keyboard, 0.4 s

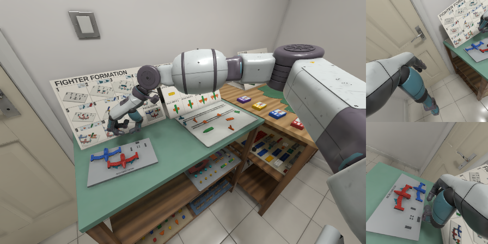R -230 371 434, -6 100 -2, -96 -6 -27, 5, tips 24 40 133, 26 76 135, 9 54 93. L -489 205 24, 0 100 0, 55 0 -83, 119, tips 22 14 152, 30 -130 154, 6 -130 154. Base. Head -34 36. Camera 449, 0 58 81, 100 0 0

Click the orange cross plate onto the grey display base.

R> d88 w38 e13 index 0 1 0
